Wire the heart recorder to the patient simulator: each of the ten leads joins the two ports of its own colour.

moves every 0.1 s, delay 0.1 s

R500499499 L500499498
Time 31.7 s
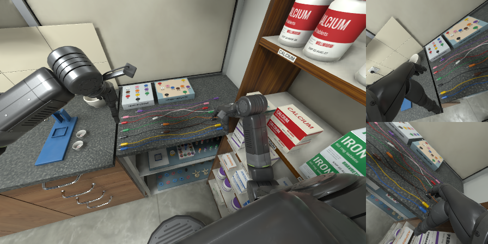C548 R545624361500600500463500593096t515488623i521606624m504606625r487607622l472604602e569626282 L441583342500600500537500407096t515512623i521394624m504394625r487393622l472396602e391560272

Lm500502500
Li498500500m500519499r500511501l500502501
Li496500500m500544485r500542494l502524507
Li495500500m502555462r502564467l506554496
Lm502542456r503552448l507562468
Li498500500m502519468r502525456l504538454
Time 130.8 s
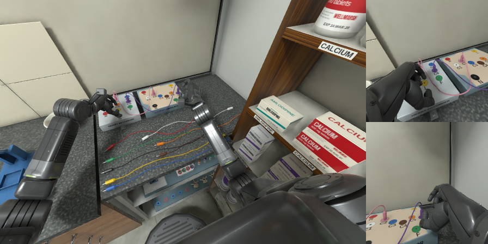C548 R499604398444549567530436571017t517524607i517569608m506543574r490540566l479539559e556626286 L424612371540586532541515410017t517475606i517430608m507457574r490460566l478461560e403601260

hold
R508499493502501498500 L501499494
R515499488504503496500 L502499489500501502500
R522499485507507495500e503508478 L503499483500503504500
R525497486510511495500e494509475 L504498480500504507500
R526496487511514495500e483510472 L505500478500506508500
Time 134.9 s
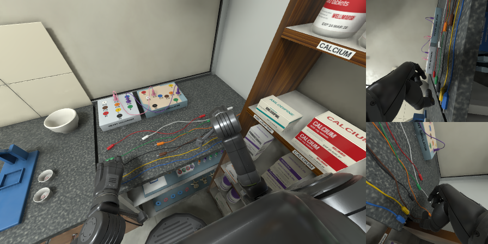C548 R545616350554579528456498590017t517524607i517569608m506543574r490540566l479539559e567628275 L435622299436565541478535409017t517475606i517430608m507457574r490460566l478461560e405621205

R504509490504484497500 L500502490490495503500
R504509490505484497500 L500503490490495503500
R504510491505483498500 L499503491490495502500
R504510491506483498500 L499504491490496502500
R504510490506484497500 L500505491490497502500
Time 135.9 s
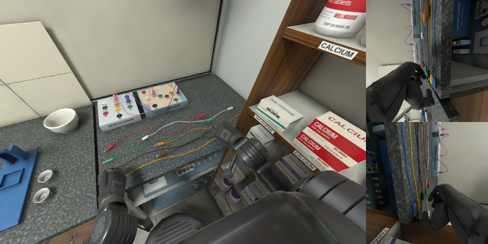C548 R548623343540569560421492561017t517524607i517569608m506543574r490540566l479539559e597618247 L435626288427567514487507401017t517475606i517430608m507457574r490460566l478461560e415626209

R499499500
hold
hold
Re495503498
Re482510491
Re470516486
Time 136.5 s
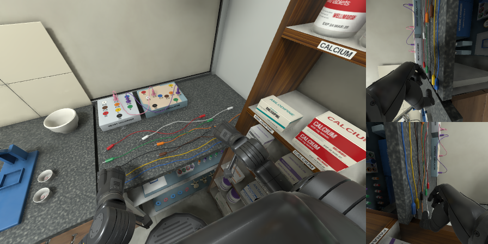C548 R547623343540568561421491561017t517524607i517569608m506543574r490540566l479539559e596619247 L435625290428568515487509401017t517475606i517430608m507457574r490460566l478461560e415626210

Re463518485
Re462516487 L499500500
Re461514489
Re460512490
Re465509492
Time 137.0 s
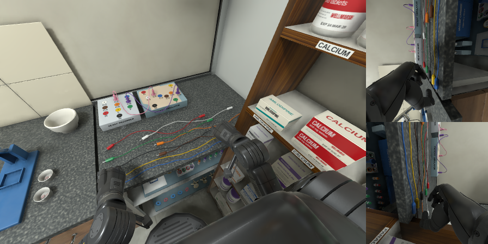C548 R547623343540569561421491561017t517524607i517569608m506543574r490540566l479539559e578627241 L435625290428568515487509401017t517475606i517430608m507457574r490460566l478461560e415626211

hold
hold
hold
hold
R502505498e510496493 L501504499499499501500
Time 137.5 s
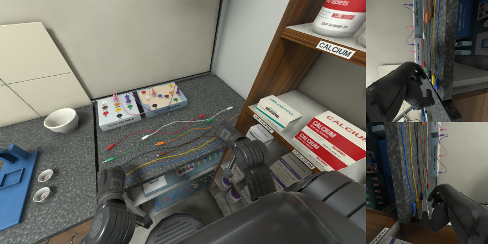C548 R547623343540568561421491561017t517524607i517569608m506543574r490540566l479539559e569629238 L435625290428568515487509401017t517475606i517430608m507457574r490460566l478461560e415626211

R505511495500499499500e522491487 L501509497499498502500
R506517493500499498500e528487483 L502512496499498502500
R505518493501499498500e526486484 L501513497
R502516496 L500512499499499500500
R501511499500499500500 L499510500
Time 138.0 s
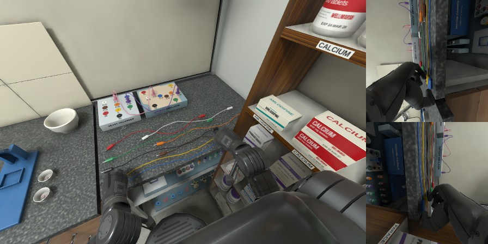C548 R550630340541567562420493560017t517524607i517569608m506543574r490540566l479539559e579624233 L435630288426566513489507401017t517475606i517430608m507457574r490460566l478461560e416627208

R500506498499498500500 L501505498500501500500
R502501495500497500500 L502501495500503500500
R503499493500496500500 L503499493500504500500
R503499493500496500500t500502500i500498500 L503500493500504500500t500498500i500502500
R501500499t500503499i500498499r500500499 L500500498t500497499i500503499
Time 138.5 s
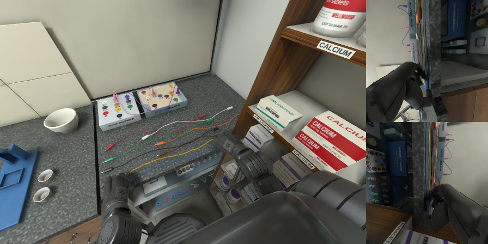C548 R551632338538567563418493557017t517524606i517569608m506543574r490540566l479539559e584621229 L436632286426566515487507401017t517475606i517430608m507457574r490460566l478461560e415626205

R499500505t500502500i500498500r500499500 L497500504t501494499i501506498m500500497r500500497l501500497
R498500508 L495500507t500499500i500502500m500500501r500499500l501500500
R497500507t501503499i501496499m500500498r500500498l500500499 L496500506t500501500
R498501503t501503500i501496500m501500500r500501500l500500501 L498500504t500499500i500502500m499500500r500499500l500500501
R499501501i500496500m500500501 L499501501t500497500i500503500m499500501r500500501
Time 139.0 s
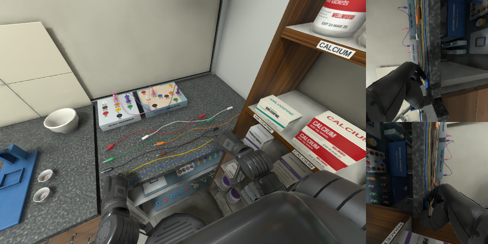C548 R551632340537567564417493555012t517528606i518566607m506543573r490540565l479540559e586621230 L435632287427566516485507401012t517473606i517434608m507457574r490459566l479461559e413625205

R500501500t500499500i500500501m500500501r500500501 L499502500t500499500i500503499m499500500
Rt500503499i500497499m500500499r500500499l500500499 Lt501495498i501506498m500500498r500500498l500500498
Rt501507498i501493497m500500497r500500497l500500497 Lt501493498i501508497m501500497
Rm500500497l501500497 Li501508497m501500497r500500497l501500497
Rt501506498i501494498m500500497r500500497 Lt501497500i500502500m500500497r500500497
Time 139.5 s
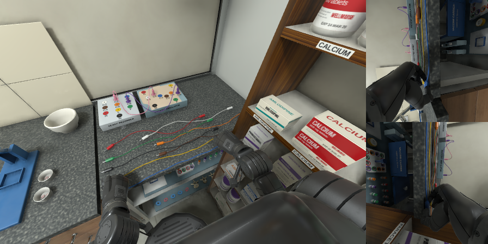C548 R551632340537567564417493555004t517533605i518560606m506543572r490540564l479540558e585621231 L435632287427566516485507401002t517467604i519441606m506457571r490459564l479461558e413625205

Rt501501500i500499500m500500497r500500497l501501498 Li500502500m500500497l501499498
Rt501501500i500499501m500500497l500500498 Lt501497499i500503500m500500497r500500497l500500498
Rt501502500i500498501m500500497r500500497l500500498 Lt501496499i500504499m500500497r500500497l500500498
Rm500500497r500500497l500500498 Lt501496498i501505498m500500497l500500498
Rt501503499i501496499m500500497l500501498 Lt501495497i501506497m500500497r500499497l500499498
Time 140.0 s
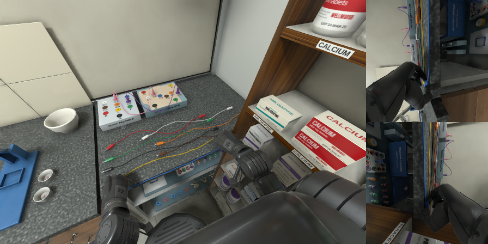C548 R551632340537567564417493555002t517534605i518559607m506543567r491540560l479540555e585621231 L435632288427566516485507401001t517466605i518441607m507457567r490460560l479460554e413625205

Rt501504498i501496498m500500497r499501497l500501498 Lt501494497l500499498
Rt501505498i501495498m500501498l500501498 Lt502492497i502509497m500499498l500499498
Rt501506497i501494497m500501498 Lr500499498
R499500502t501508497i501493497m500501499r500501499l500501499 L499499503m500499499l500499499
R496494507m500501499l500501499 L497493508500500498500
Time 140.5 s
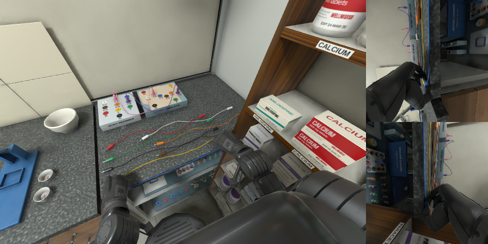C548 R550632340537567564417493555002t517534605i519559607m506544564r490541557l478541552e585621231 L435632288427566516485507401002t517466605i519442607m507456563r490459557l478459552e413625205

R491485513499501502500t501509496i501492496r500502499 L494484516502500497500m500499499r499498499
R484476521499505506500t501508497i501493497 L488475526506502493500t501494497i500505497
R478471525498509510500t501505498i501495498 L482471533509504490500t500497498i499502498e479490517
R473471526497511512500t501504498i501496499 L478472538511506487500e472486514
R472473526497512513500e468513552 L477475541511506485500t500496498i500503498m500500501r500500501e474485513
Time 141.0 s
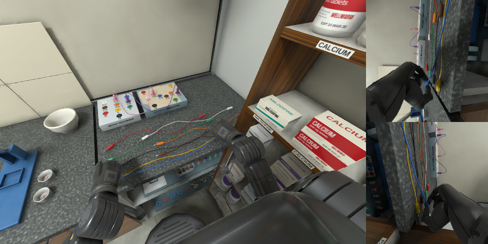C548 R544623348535572560423486562002t517534606i518558607m506545563r490543556l478542551e578627244 L430622299435572524483517403002t518466606i519442607m507455562r490457556l478458551e410624211

R472477525497511514500e481504552 L479478543510504483500e481488516
R474479525498511514500m500500501e482500548 L483479545508501482500t501495498i501505498e488491523
R474481525497510515500e479498546 L486482547505499482500t501494497
R473482525496509515500e477496543 L488484547503497482500i501506497r500500499
R473482525496508516500e481492542 L490486545501495482500t501492496i501507497m500500499
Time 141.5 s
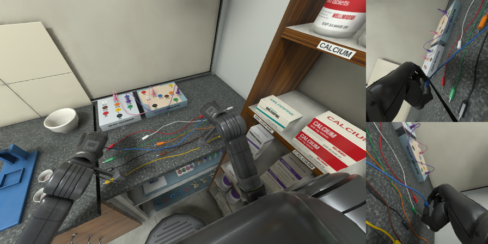C548 R530612360526583549442473577002t518534606i519558607m506545564r490543556l478542551e565630269 L423612322460584536488535407002t518466606i519442607m507455563r490457556l478458551e402618223

R472483525495507516500e486489542 L493487543500493482500i502508496
R473485525495506516500e487487539 L494488541500492483500t501491495
R472485526494505516500e485485536 L495489541499491483500t501490495i502509496
R472486525493505516500e484484533 L496490539499490484500
R471486525493504516500e486483531 L497490538499489484500
